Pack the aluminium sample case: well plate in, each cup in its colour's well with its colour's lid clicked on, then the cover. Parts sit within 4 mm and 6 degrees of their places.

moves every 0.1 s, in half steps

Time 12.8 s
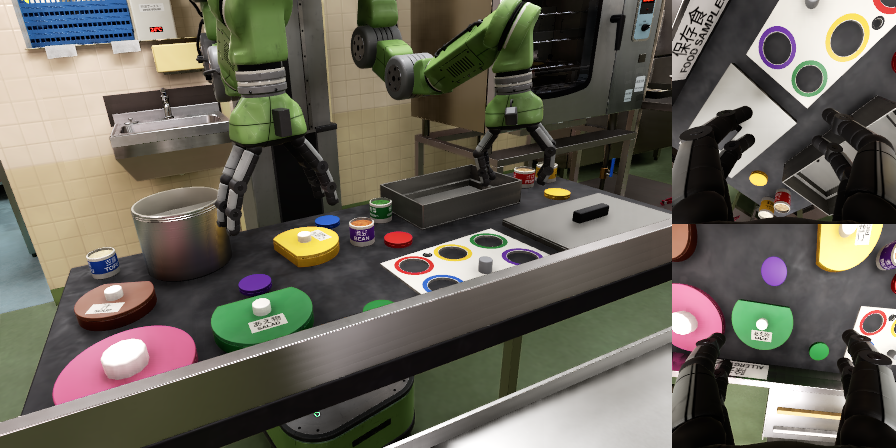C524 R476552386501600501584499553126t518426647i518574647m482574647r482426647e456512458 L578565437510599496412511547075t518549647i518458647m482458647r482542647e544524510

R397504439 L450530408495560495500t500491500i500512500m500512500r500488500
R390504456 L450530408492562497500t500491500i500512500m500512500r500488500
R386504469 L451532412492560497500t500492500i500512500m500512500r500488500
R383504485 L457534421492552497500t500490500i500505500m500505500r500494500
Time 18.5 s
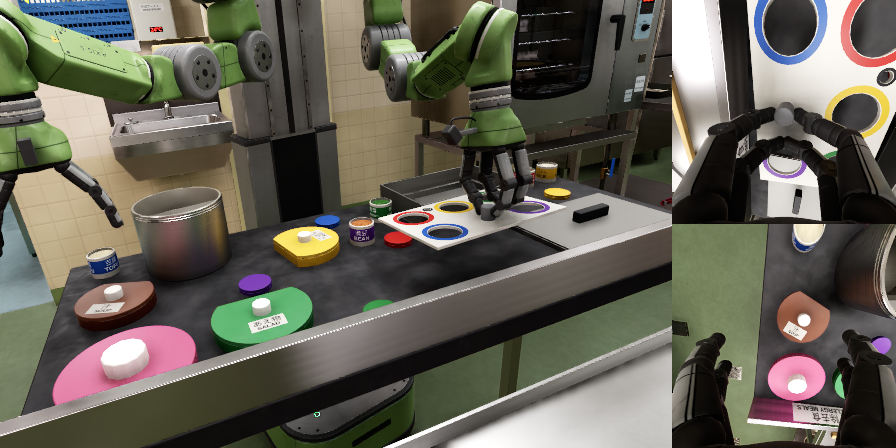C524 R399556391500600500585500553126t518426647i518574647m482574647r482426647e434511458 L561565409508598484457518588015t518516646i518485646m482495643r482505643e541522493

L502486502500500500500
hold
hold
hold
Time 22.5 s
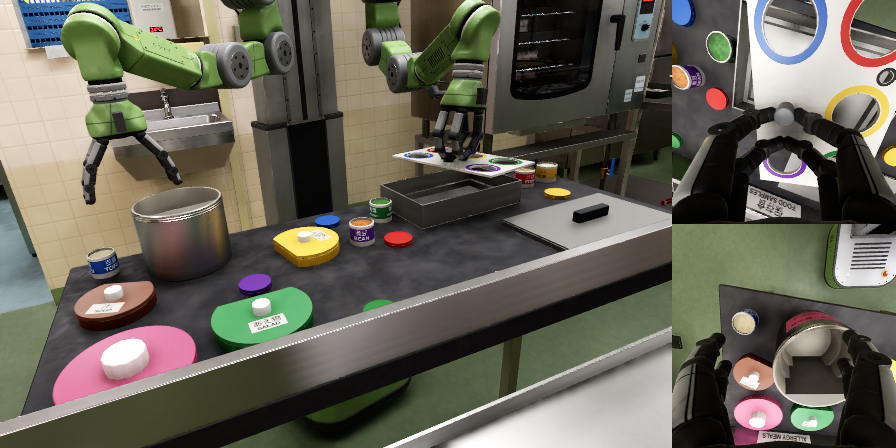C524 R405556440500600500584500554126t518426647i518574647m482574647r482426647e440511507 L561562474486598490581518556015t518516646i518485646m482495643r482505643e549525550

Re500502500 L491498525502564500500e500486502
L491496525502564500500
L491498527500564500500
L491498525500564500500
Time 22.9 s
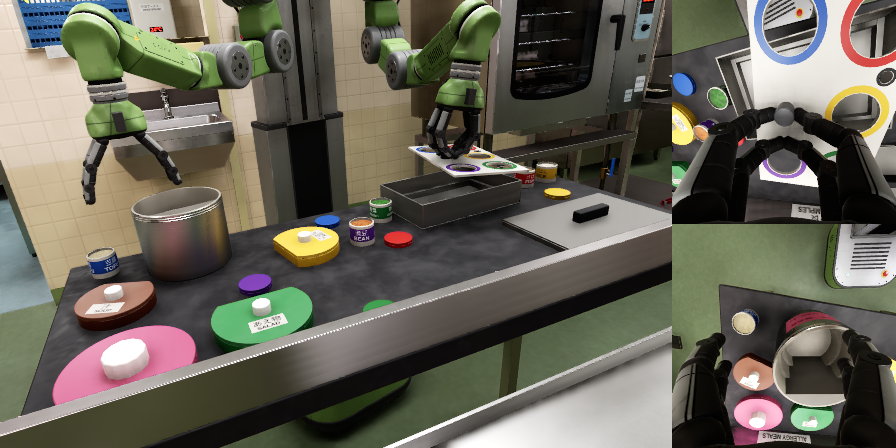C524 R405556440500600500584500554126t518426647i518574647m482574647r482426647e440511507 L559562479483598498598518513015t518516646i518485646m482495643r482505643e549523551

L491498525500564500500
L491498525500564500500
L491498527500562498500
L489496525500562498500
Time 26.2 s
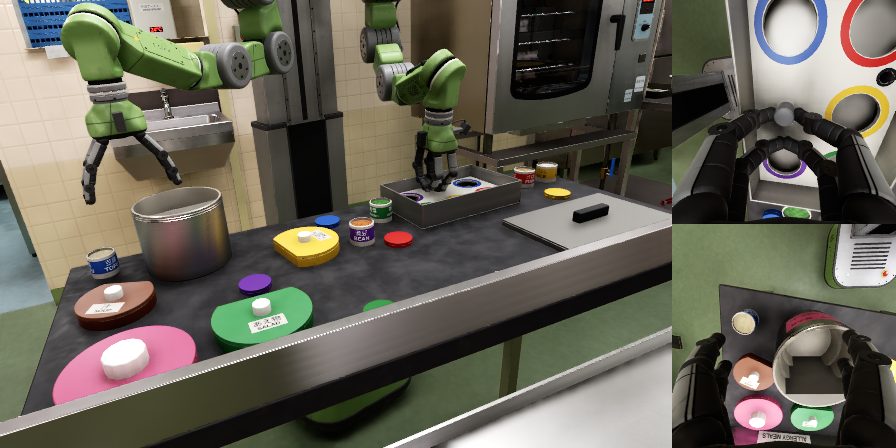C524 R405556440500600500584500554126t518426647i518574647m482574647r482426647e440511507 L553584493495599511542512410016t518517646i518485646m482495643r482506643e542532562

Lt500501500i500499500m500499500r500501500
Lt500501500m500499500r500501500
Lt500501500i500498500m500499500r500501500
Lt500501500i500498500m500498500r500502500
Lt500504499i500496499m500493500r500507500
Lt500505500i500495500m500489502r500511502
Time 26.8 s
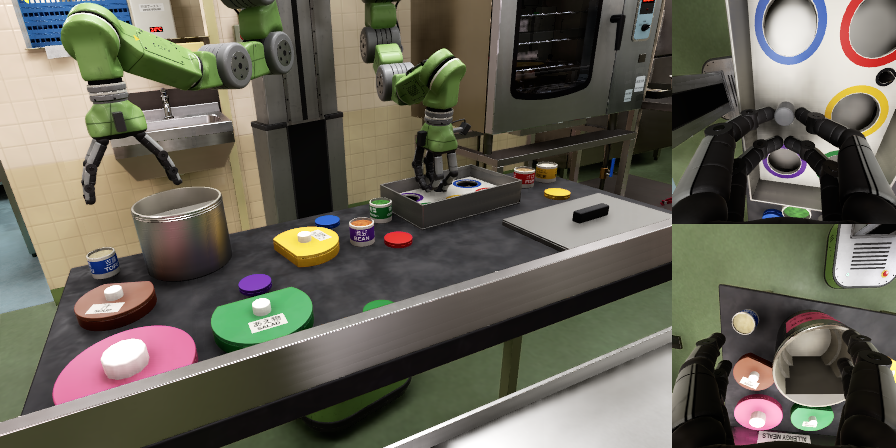C524 R405556440500600500584500554126t518426647i518574647m482574647r482426647e440511507 L553584493495599511542512410022t518520646i518482646m482491644r482509644e542531562

Lt500504500i500494500m500488502r500511502
Lt500500501i500494501m500491502r500508502
L500496502i500495501r500505501
L500476502m500497501
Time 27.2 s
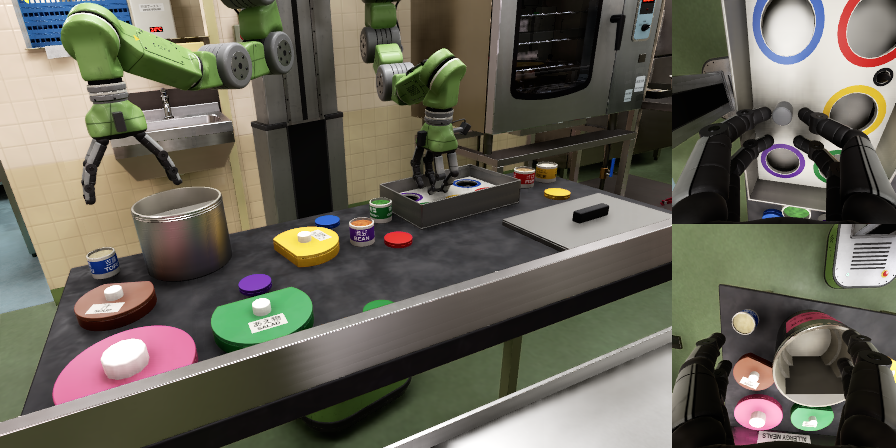C524 R405556440500600500584500554126t518426647i518574647m482574647r482426647e440511507 L553584493495599511541512410029t518523647i518477646m482480646r482520646e542531562

L503454505i500497501
L525440511496496499500i500501500
Re500502500 L549438519494490497500t500503500i500499500m500497500r500503501e510462514
L575454526492486497500t500508500i500495500m500491500r500509501
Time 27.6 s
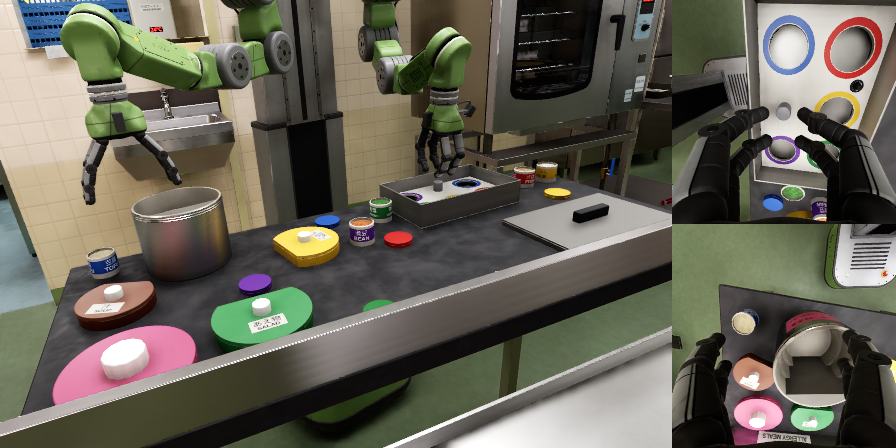C524 R405556440500600500584500554126t518426647i518574647m482574647r482426647e440511507 L558573495496600509545509411031t518523647i518476647m482478647r482522646e543526563

L590474533491482494500t500508500i500494500m500491500r500509500
L599492534489480494500i500495500
L602496533489480492500
L599498534490480490500
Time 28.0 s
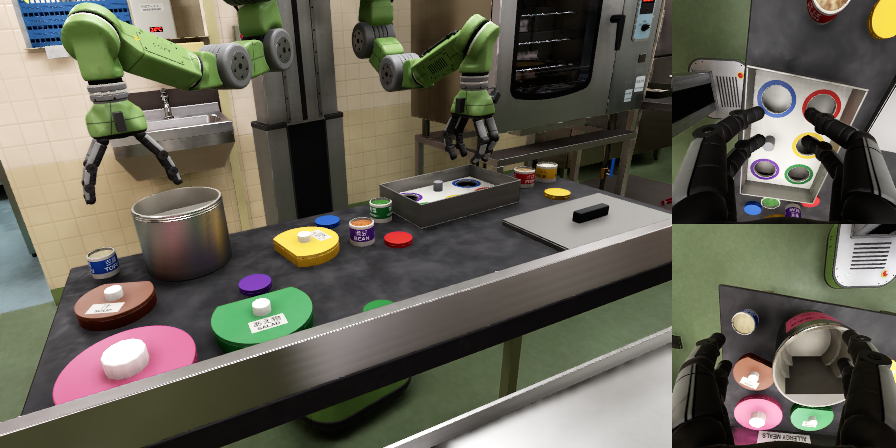C524 R405556440500600500584500554126t518426647i518574647m482574647r482426647e440511507 L579570500499600500557501418044t518530647i518470647m482470647r482530647e547526567

L599498534490480490500r500501500
L599500534490480490500
L597502534490480490500
L592506531492482490500
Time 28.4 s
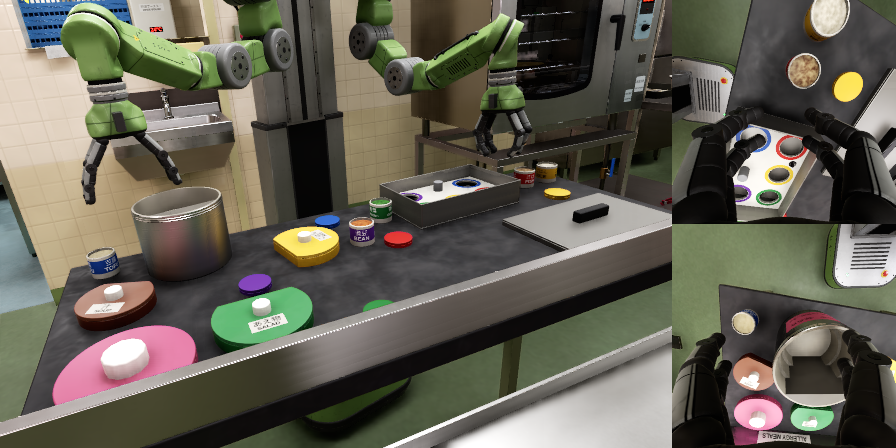C524 R405556440500600500584500554126t518426647i518574647m482574647r482426647e440511507 L600570507505600493568491427045t518530647i518469647m482469647r482531646e551529569

L580508527494484491500
L559516521494488491500
L536522513
L515518507498498498500
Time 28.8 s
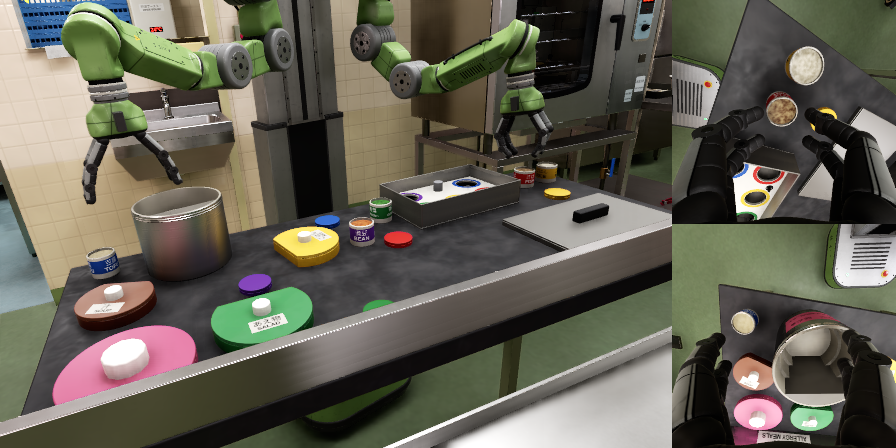C524 R405556440500600500584500554126t518426647i518574647m482574647r482426647e440511507 L614573511511599490574485434045t518530647i518469647m482469647r482531646e554532570

hold
hold
hold
L500520500
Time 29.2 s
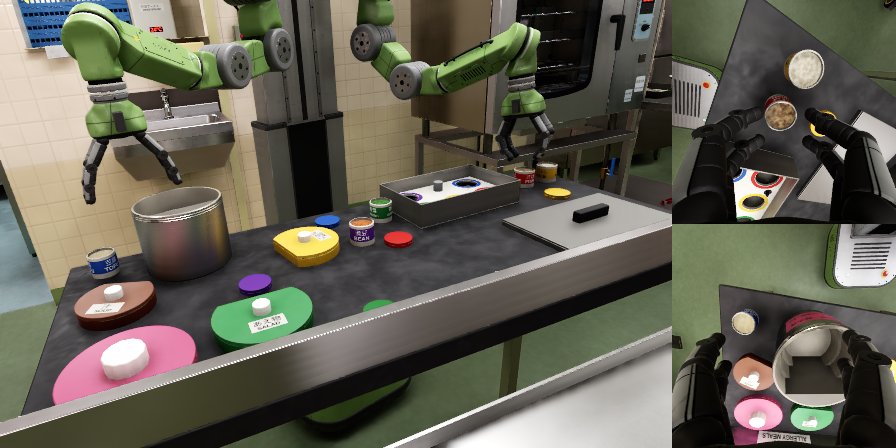C524 R405556440500600500584500554126t518426647i518574647m482574647r482426647e440511507 L614574511511599490574485434045t518530647i518469647m482469647r482531646e554532570

L500540500500500498500
L500546500
L502542500
L502528502
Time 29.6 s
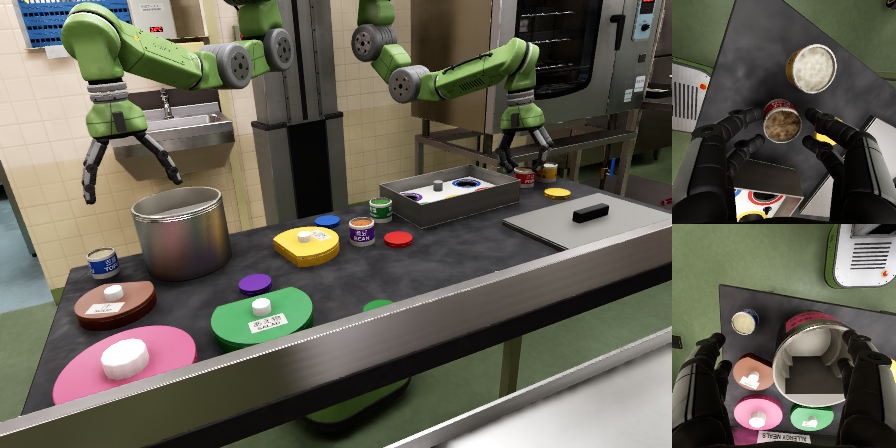C524 R405556440500600500584500554126t518426647i518574647m482574647r482426647e440511507 L614583510512599490574484434045t518530647i518469647m482469647r482531646e554535571

L499512504
hold
hold
hold
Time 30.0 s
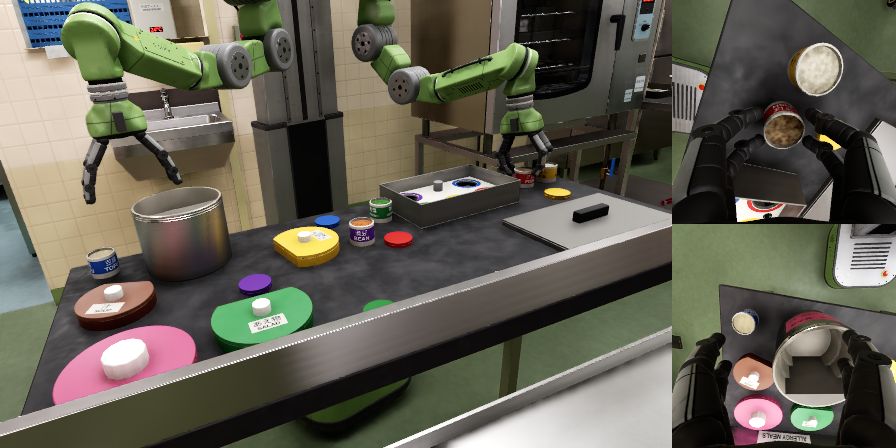C524 R405556440500600500584500554126t518426647i518574647m482574647r482426647e440511507 L614585510512599490574484434045t518530647i518469647m482469647r482531646e553535571

Lt500493500i500506500m500506500r500495500
Lt500489500i500512500m500511500r500489500
Lt500496499i500505499m500504499r500496499
Lt500493498i500510498m500510498r500490498
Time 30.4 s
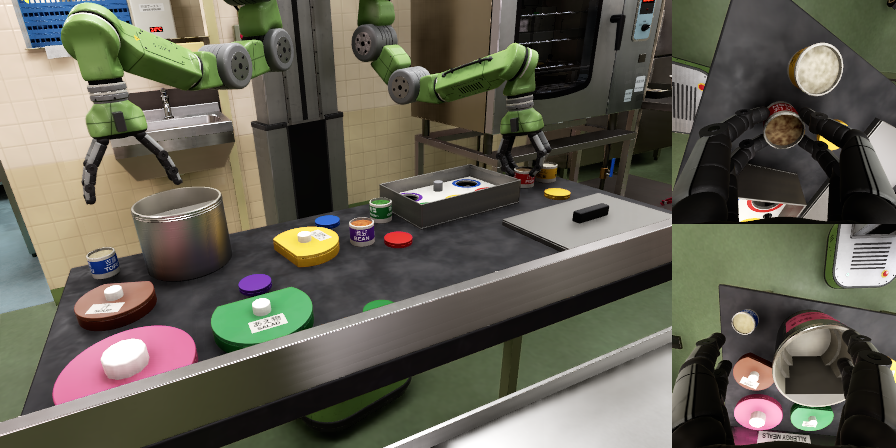C524 R405556440500600500584500554126t518426647i518574647m482574647r482426647e440511507 L614585510512599490574484434032t518524647i518476647m482475647r482525646e553535571

Lt500491496i500513495m500514495r500487496
Lt500490497i500513496m500514496
hold
hold
L500474502
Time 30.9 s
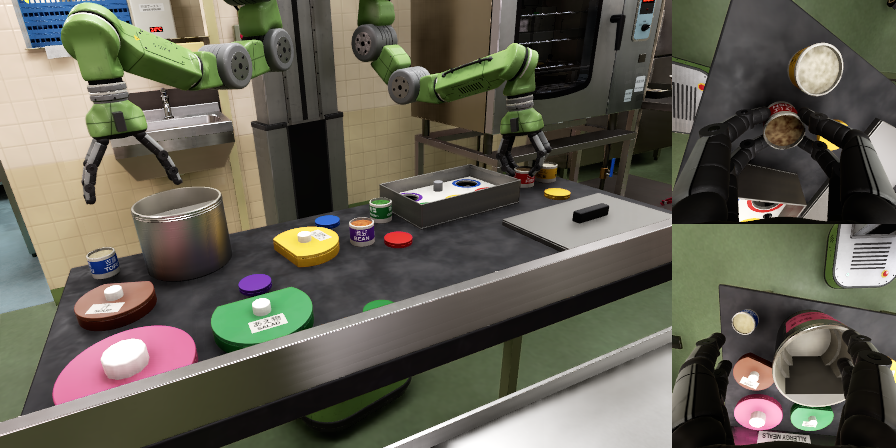C524 R405556440500600500584500554126t518426647i518574647m482574647r482426647e440511507 L614585510512599490574484434029t519522646i518477646m482476646r482524646e553535571

L500444502
L498414500498496500500
L491402494500490500500
L473422479500470500500
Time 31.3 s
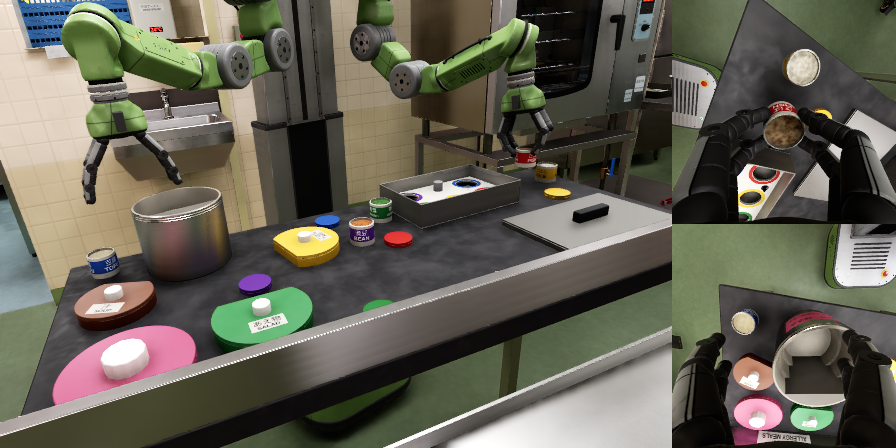C524 R405556440500600500584500554126t518426647i518574647m482574647r482426647e440511507 L613569510513599490576483437029t519522646i518477646m482476646r482524646e554530569

L454458461500448502500
L444482451500436502500
L442492451500434500500
L442498451500432500500
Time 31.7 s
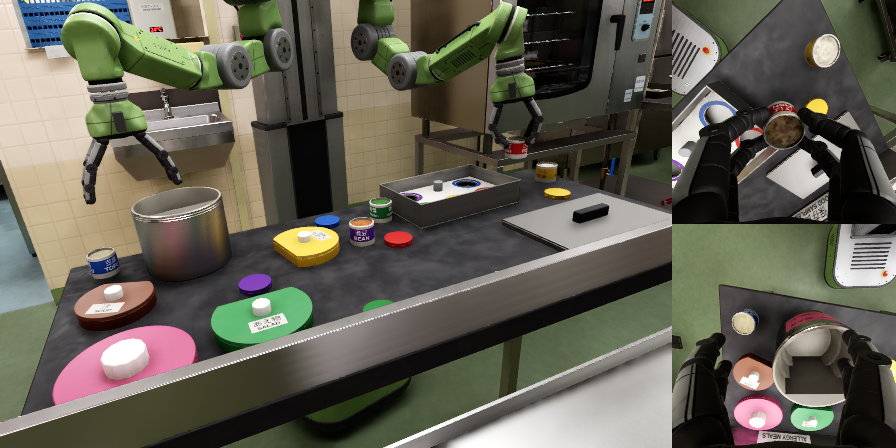C524 R405556440500600500584500554126t518426647i518574647m482574647r482426647e440511507 L603563501516599496595483474029t519522646i518477646m482476646r482524646e552525565

L443500453500432502500
L445500453500434502500
L447502456498438502500
L456506464498448500500
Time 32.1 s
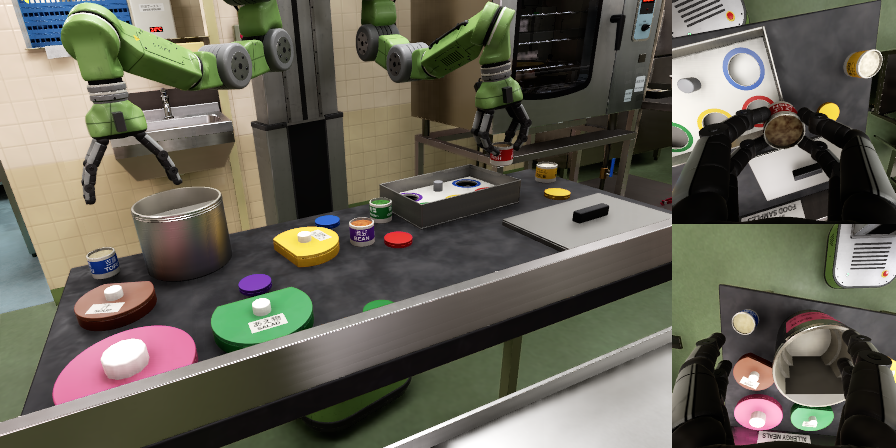C524 R405556440500600500584500554126t518426647i518574647m482574647r482426647e440511507 L590564491516599504596484521029t519522646i518477646m482476646r482524646e551519557

L466512474500460500500
L481524484500476502500e499504482
L489532492498486502500e499514492
L496524499e500512498
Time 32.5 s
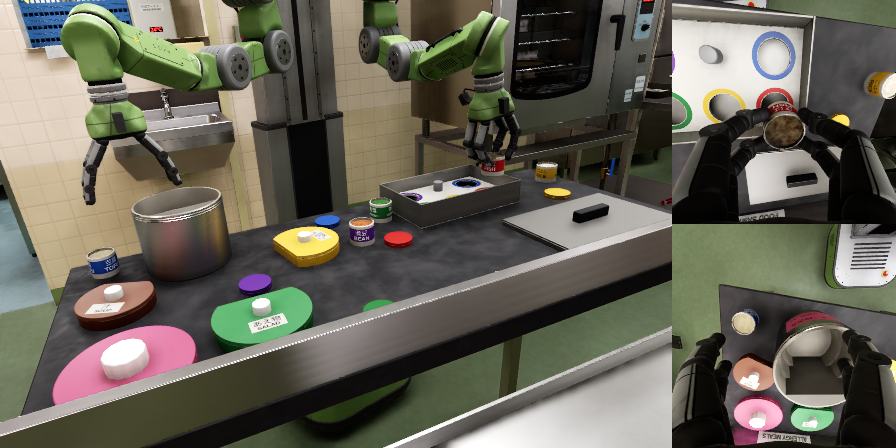C524 R405556440500600500584500554126t518426647i518574647m482574647r482426647e440512507 L585569486515599507590484540029t519522646i518477646m482476646r482524646e550519553

L500506502e500504500
Le500502500
hold
hold
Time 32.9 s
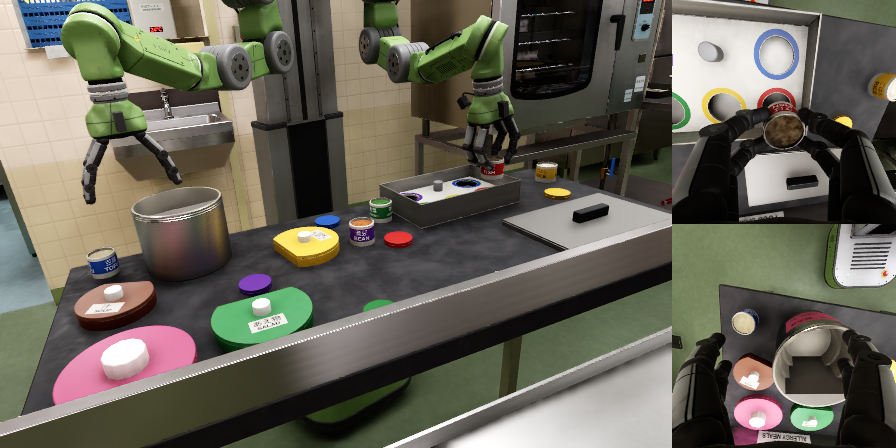C524 R405556440500600500584500554126t518426647i518574647m482574647r482426647e440512507 L585570486514599507590484541029t519522646i518477646m482476646r482524646e550519554

L499518504
L499540504498500500500
L499554504
L501554504
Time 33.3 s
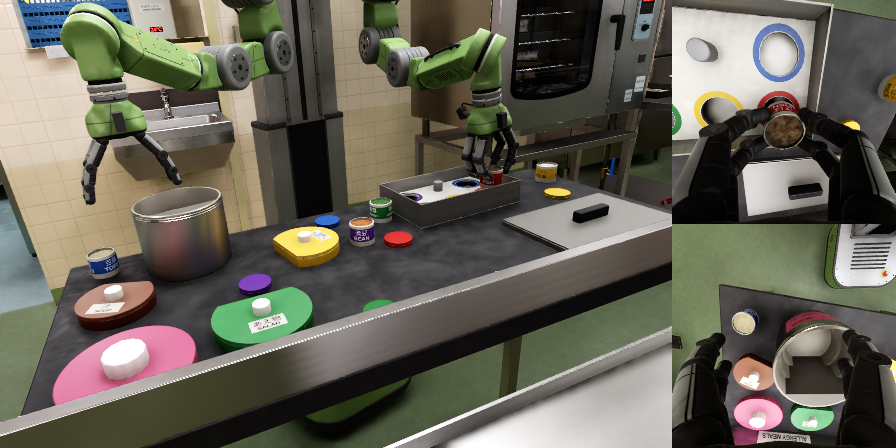C524 R405556440500600500584500554126t518426647i518574647m482574647r482426647e440512507 L585577486515599507590484541029t519522646i518477646m482476646r482524646e549523554

L501544504
L499530504
L500514502
L500504502t500494498i500509497m500510497r500491497
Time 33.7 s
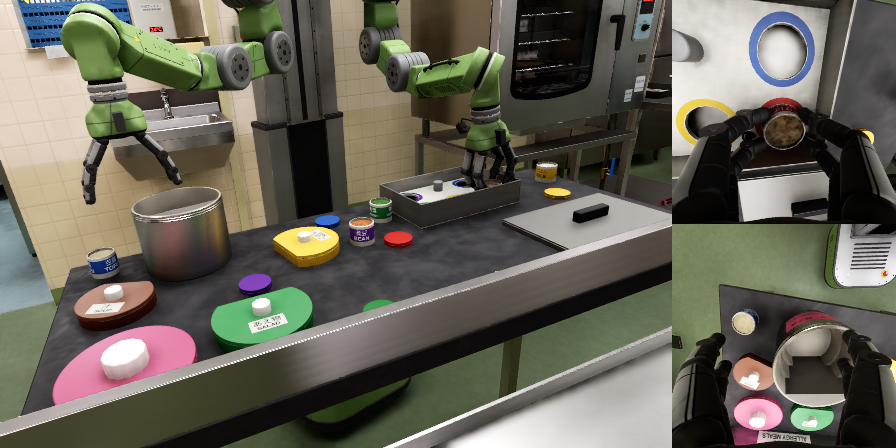C524 R405556440500600500584500554126t518426647i518574647m482574647r482426647e440512507 L585584486515599506590484541029t519522646i518477646m482476646r482524646e549525555

Lt500498499i500503499m500503499r500497499
Lt500501500i500499500m500499500r500501500
Lt500501500i500499500m500498500r500501500
Lt500502500i500498500m500498500r500501500
Lt500502500i500497500m500497500r500502500
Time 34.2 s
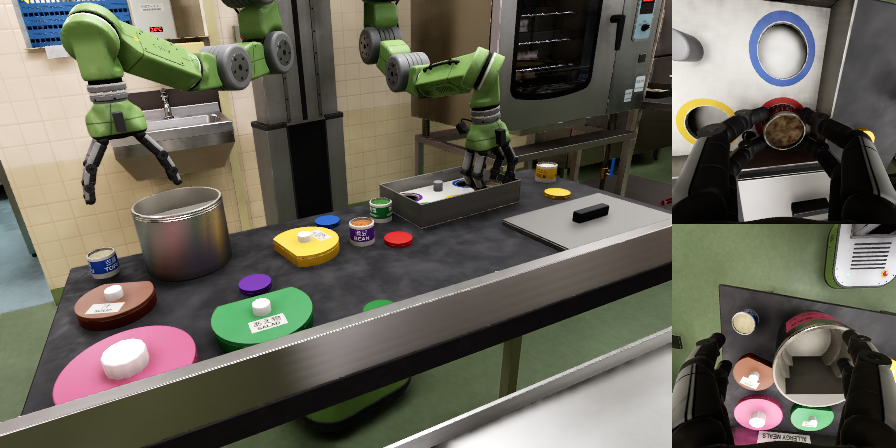C524 R405556440500600500584500554126t518426647i518574647m482574647r482426647e440512507 L585584486515599506590484541032t519524646i518476646m482474646r482526646e549525555

Lt500503500i500496500m500497500r500503500
Li500497500r500503500
Li500499500m500499500r500503500
hold
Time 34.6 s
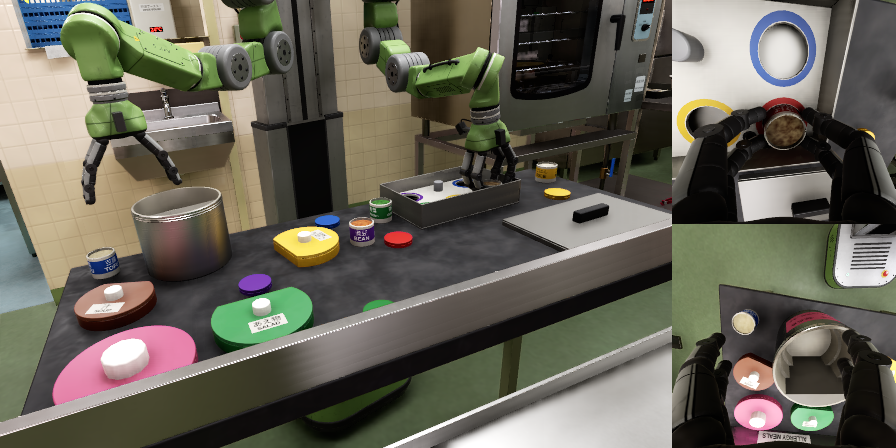C524 R405556440500600500584500554126t518426647i518574647m482574647r482426647e440512507 L585584486515599506590484541039t519527646i518472646m482472646r482528646e549525555

Lr500502500
hold
hold
hold
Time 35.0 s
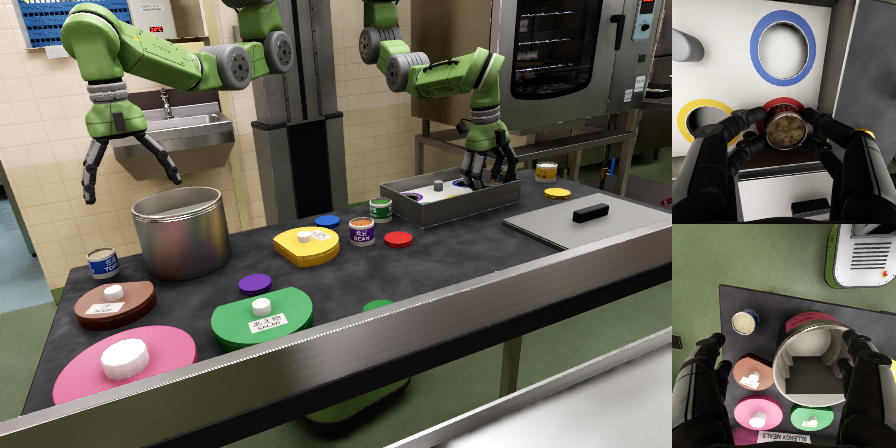C524 R405556440500600500584500554126t518426647i518574647m482574647r482426647e440512507 L585584486515599506590484541039t519527646i518472646m482472646r482529646e549525555

R474496487503506494500t500505500i500495500m500495500r500505500 L502474502
R446494472506510489500t500511500i500489500m500489500r500511500 L503448505
R424496458509514485500t500511500i500489500m500489500r500511500 L512424514498500502500t500501500i500499500r500499500
R420504457509516485500t500510499i500489499m500489499r500511499 L523416531
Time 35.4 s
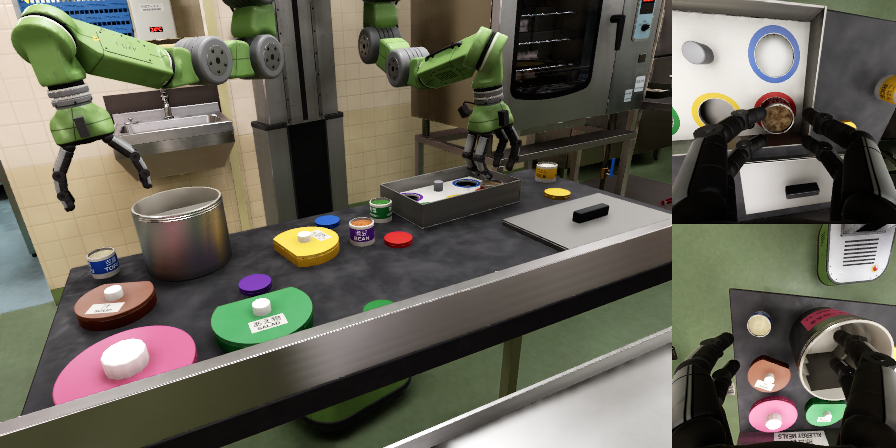C524 R394556433509599505588490546109t518437647i518563647m482563647r482437647e431507497 L587573488514599505590485541039t519528646i518472646m482472646r482530646e550522556

R437518466506514489500t500507500i500489500m500489500r500511500 L545432555499500504500
R462538483503508492500t500506500i500489500m500489500r500511500 L564456575499500506500t500501500m500499500
R487556496t500505500i500488500m500488500r500512500e484518487 L576478587499500508500
R500564502t500506500i500489500m500489500r500511500 L577490589499500508500
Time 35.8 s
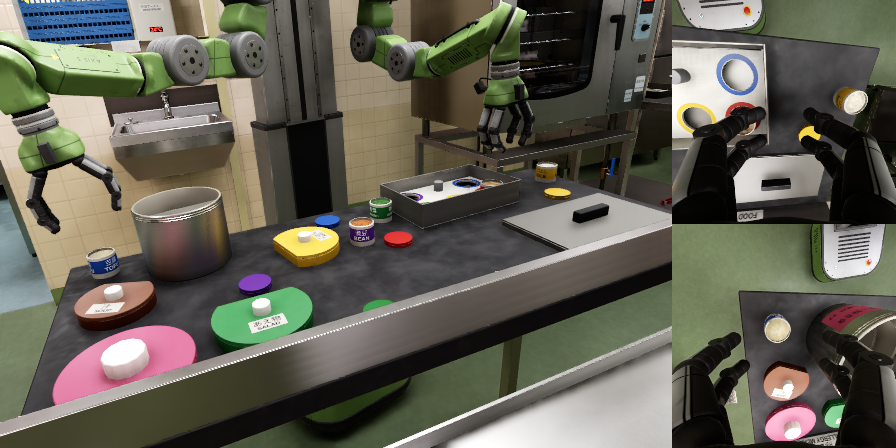C524 R386565430515599508589483542088t518445647i518549647m482549647r482451647e422506488 L600564503510599504591490541041t519529646i518472646m482471646r482529646e552519563

R504564503t500507500i500489500m500489500r500511500e502522502 L576496587499498508500e519510530
R502554502t500508500i500488500m500488500r500512500 L574498585499498506500
R500534502t500509500i500488500m500488500r500512500 L574500585497500506500
R498512502t500509500i500490500m500490500r500510500 L572500584497500506500
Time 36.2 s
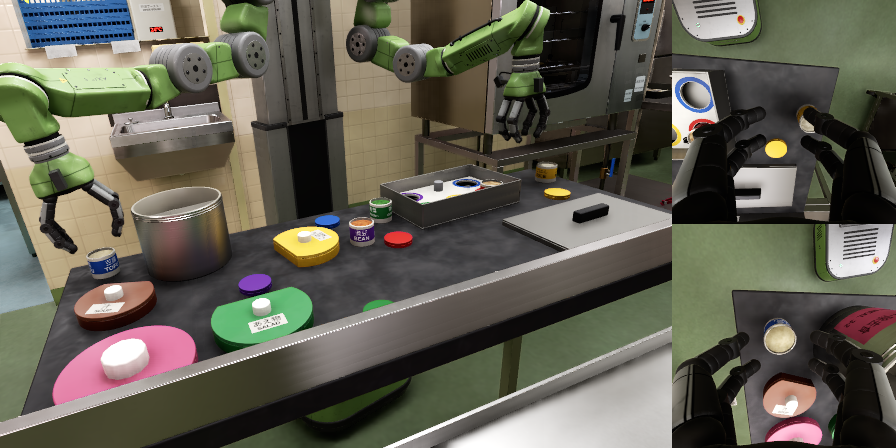C524 R386575430514599507589484542065t518455647i518536647m482536647r482464647e422510488 L616564520504600501591496541041t519529646i518472646m482471646r482529646e557521569

Rt500509500i500495500m500495500r500505500 L572500586499500506500
Rt500510500i500497500m500497500r500503500 L572500584499500504500
Rt500502500i500496499m500496499r500504499 L560498570499500504500
Rt500510498i500483496m500483496r500517496 L544498551
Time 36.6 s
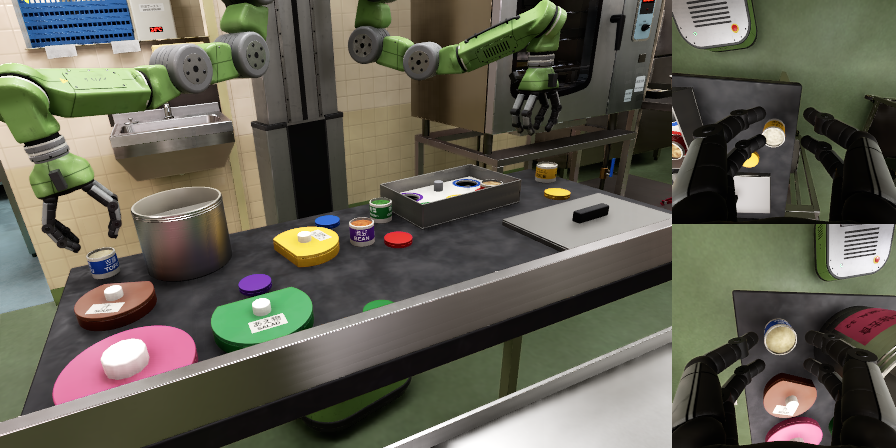C524 R386574430514599507590484542051t518464647i518530646m482530646r482470646e422510488 L629564536500600500591500541041t519529646i518472646m482471646r482529646e564520572

Rt500504500i500499500m500499500r500501500 L522500526500500500500
Rt500508499i500493499m500493499r500507499 L506500509
Rt500500501i500508502m500508502r500492502 L500498502
hold
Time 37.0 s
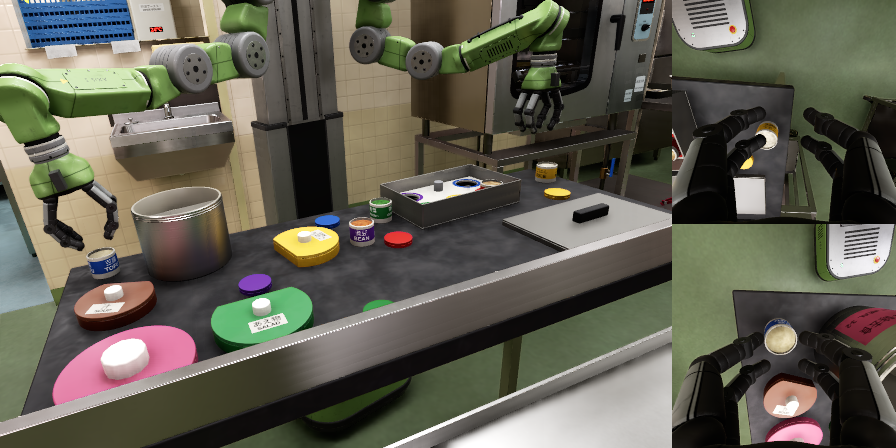C524 R386575430514599507590484542040t518470646i518526646m482526646r482474646e422510488 L631564538500600500591500541041t519529646i518472646m482471646r482529646e565520573

R502502502
R502518502498502500500
R501534504
R501542504
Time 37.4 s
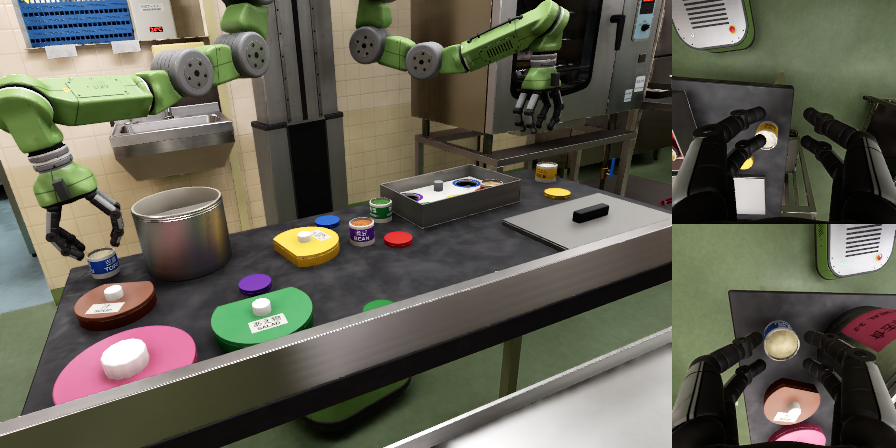C524 R386580430514599506590484541046t518469647i518530647m482530647r482470647e422512489 L631564538500600500591500541041t519529646i518472646m482471646r482529646e565520573

R500540502
R500526502
R500510502
hold
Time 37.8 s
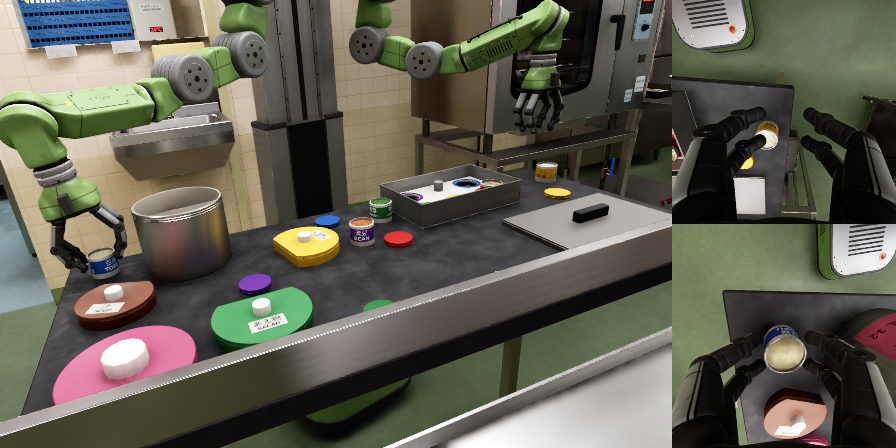C524 R386585430514599506590484541046t518469647i518531647m482531647r482469647e422515489 L631564538500600500591500541041t519529646i518472646m482471646r482529646e565520573

hold
Rt500503500i500497500m500497500r500503500
Rt500509500i500491500m500491500r500509500
Rt500504500i500498500m500498500r500502500
Rt500505499i500492498m500492498r500508498
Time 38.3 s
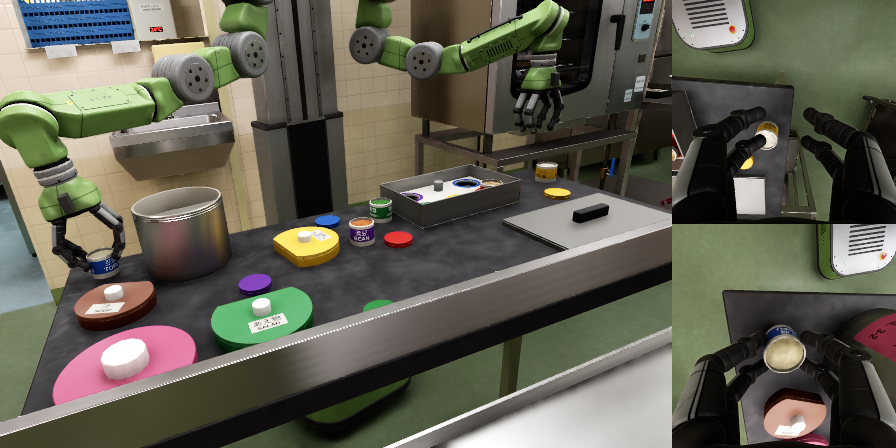C524 R386585430514599506590484541035t518475647i518525647m482526647r482475647e422515489 L631564538500600500591500542041t519529646i518472646m482471646r482529646e565520573

Rt500508497i500488496m500487496r500512496
Rt500510497i500485496m500485496r500515496
hold
Ri500489497
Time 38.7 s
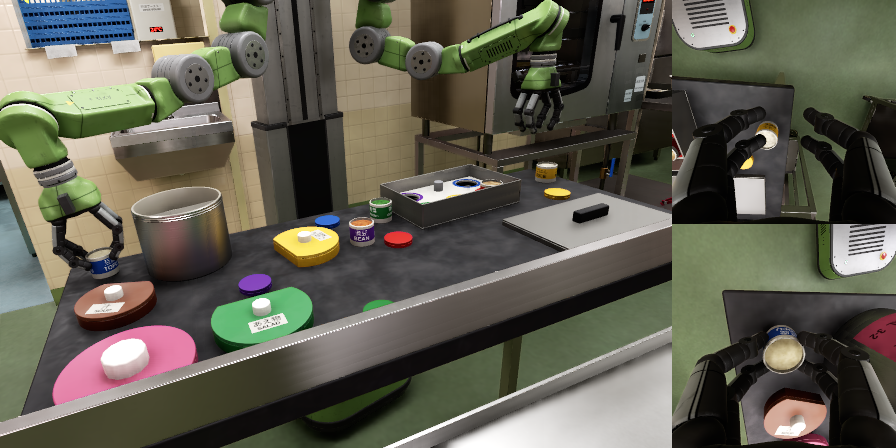C524 R386585430514599506590484541030t519476646i518522646m482522646r482477646e422515489 L631564538500600500591500542041t519529646i518472646m482471646r482529646e565520573

hold
Ri500489497
hold
R502494502
R502474502
R500446502
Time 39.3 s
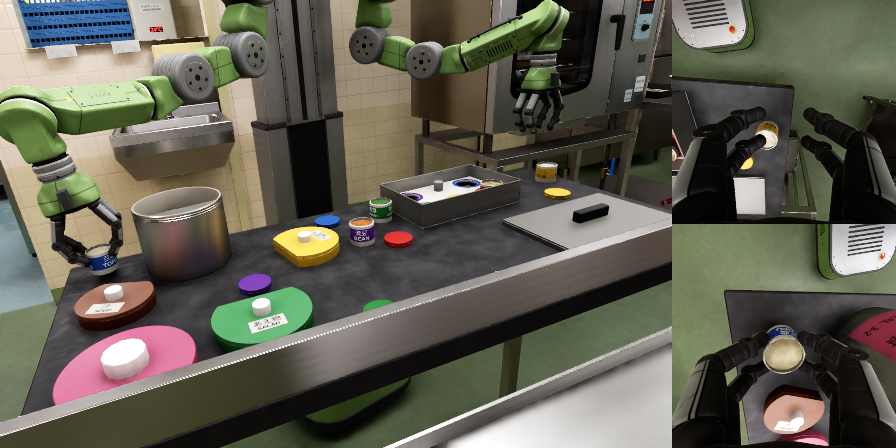C524 R386581430514599506590485541030t519476646i518522646m482523646r482477646e422514489 L631564538500600500591500542041t519529646i518472646m482471646r482529646e565520573

R500412502e500472500
R501386504e498460498
R501370504e498470498 Le502504498
R508372501
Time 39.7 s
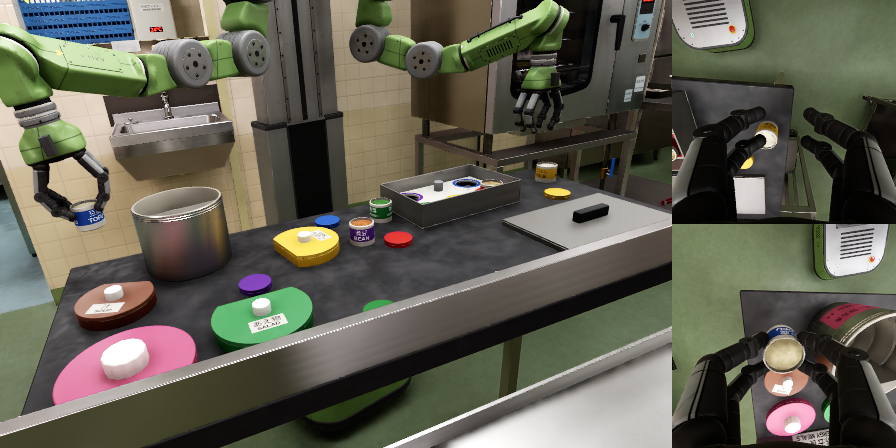C524 R387558430514599505590485541030t519476646i518522646m482523646r482477646e422508489 L631564538500600500591500541041t519529646i518472646m482471646r482529646e565520573

R546402492
R587434481
R618470477e557466502 Le500502500
R631488475e560480503
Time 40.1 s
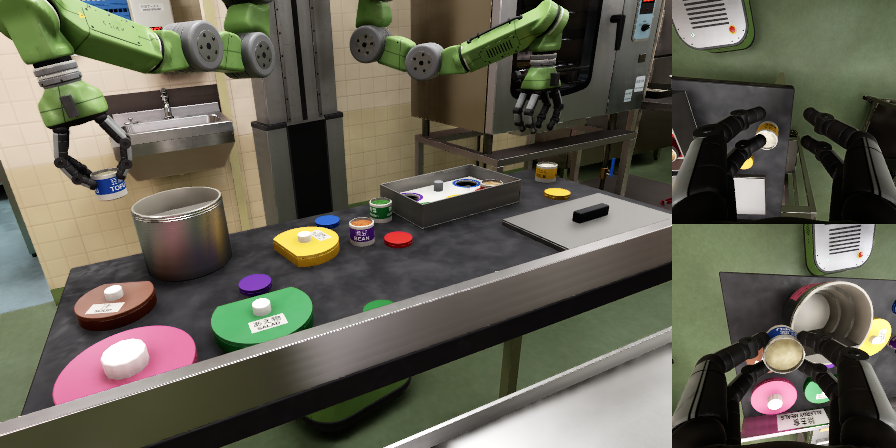C524 R405546425514599506590485541030t519476646i518522646m482523646r482477646e429500489 L631564538500600500591500542041t519529646i518472646m482471646r482529646e565521573

R633496475
R632500479e555506500 Le500504500
R631496481
R631498483
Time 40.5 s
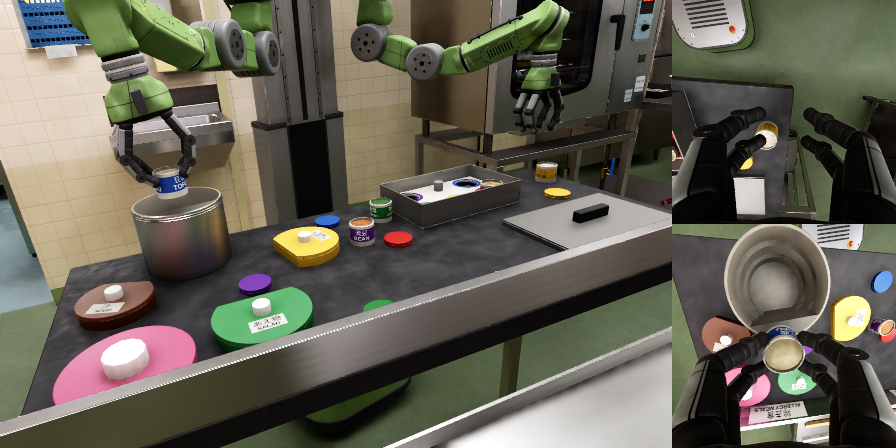C524 R433546420514599506590485541030t519476646i518522646m482523646r482477646e442500489 L631564538500600500591500542041t519529646i518472646m482471646r482529646e565521573

R630498487
R632500491
R633498496
R632498502
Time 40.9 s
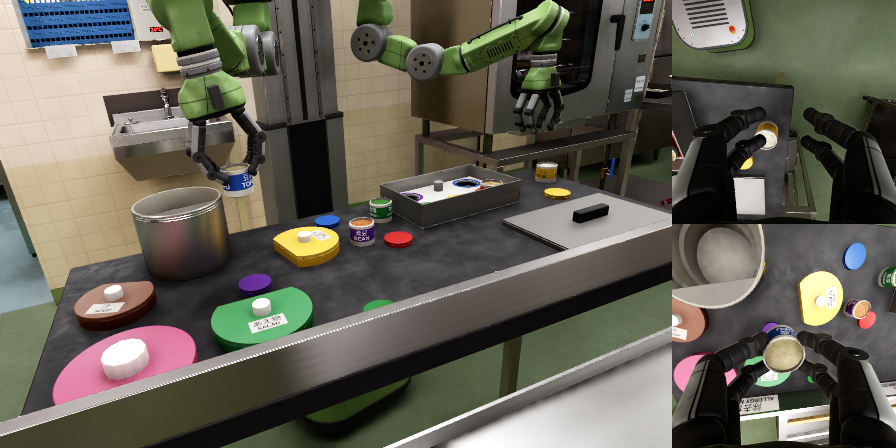C524 R462546417513599506590485541030t519476646i518522646m482523646r482477646e452504488 L631564538500600500591500542041t519529646i518472646m482471646r482529646e565521573

R631496508
R632498514
R631498520
R627498527
